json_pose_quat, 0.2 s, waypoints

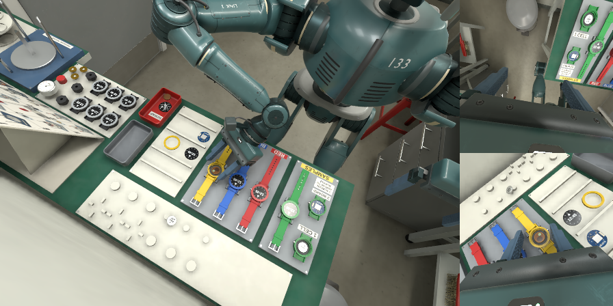R 440 -190 38, 63 -34 -70, -48 -88 0, 54. L 343 232 179, 0 0 -100, 0 -100 0, 110. Base. Camera 676 -68 622, -44 -17 -88, -51 85 9
{"right": {"position": [0.440, -0.190, 0.038], "rotation": [0.096, 0.893, -0.228, 0.376], "gripper": 0.054}, "left": {"position": [0.343, 0.232, 0.179], "rotation": [0.000, -1.000, 0.000, 0.000], "gripper": 0.110}, "base": [0.000, 0.000, 0.000]}

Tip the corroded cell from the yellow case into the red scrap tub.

{"right": {"position": [0.440, -0.190, 0.035]}}
